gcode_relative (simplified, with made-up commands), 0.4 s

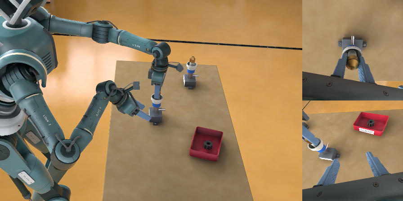R 503 -170 969, 74 16 -65, 21 -98 0, 65. L 581 -18 951, 0 -1 -100, -33 -94 1, 27. Base. Camera 259 -1529 1997, 16 80 -57, 99 -15 6

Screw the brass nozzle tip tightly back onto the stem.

T2 G91 G1 X0.0 Y0.0 Z0.0 A0.0 B0.0 C-0.2 S36.9
